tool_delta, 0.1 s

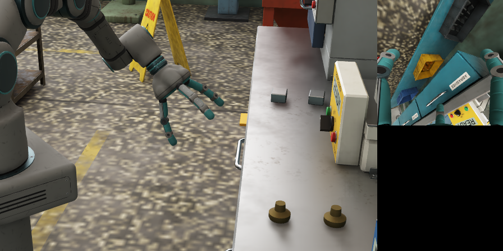R 43 711 1641, 64 72 -26, 74 -67 -2, 184, tips 0 -106 178, 91 53 179, -92 53 179. Camera 1444, 1 41 91, 100 -1 0

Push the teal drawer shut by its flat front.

done
